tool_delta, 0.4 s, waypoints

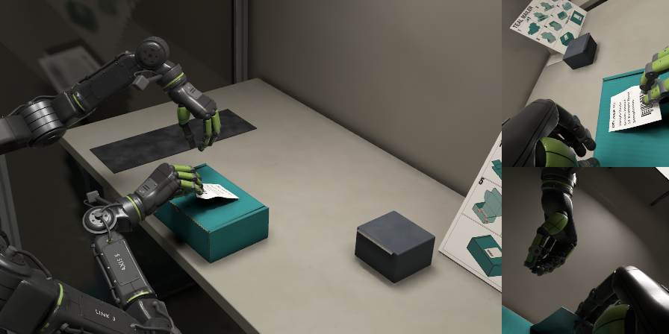R -118 827 1338, 73 43 53, 35 -90 25, 0, tips 15 39 124, 21 51 125, 4 52 125, -13 48 121, -27 49 109. L -114 792 1456, 0 100 0, -94 0 33, 8, tips 15 -36 125, 21 -58 125, 4 -59 125, -12 -59 122, -28 -61 110. Base. Camera 960, 0 50 86, 100 -1 0

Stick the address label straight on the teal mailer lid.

R498486510500500500500t501505498i500497499m500499499r500500500l500500500 L545431534500499482501t500500500i500500500m500500500r500500500l500500500 B500500500
